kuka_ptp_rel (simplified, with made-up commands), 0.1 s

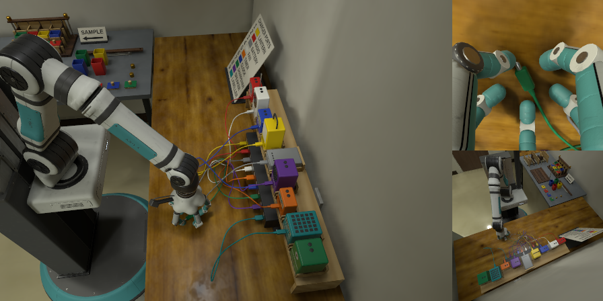R joints 23 13 121 -1 46 -67, 459 -175 15, -1 -1 -100, 72 69 -1, 48, tips 0 -32 147, 30 -10 147, 19 25 146, -19 26 146, -30 -10 146. Torso joints 470. Base. Camera 509 -632 906, 9 62 -78, 99 -13 1

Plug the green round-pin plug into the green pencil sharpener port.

PTP_REL {A1 0.07, A2 -0.32, A3 -0.32, A4 0.01, A5 0.64, A6 -0.08}
GRIP(48.5)
SET_middle({middle_x -0.7, middle_y -0.1, middle_z -1.0})
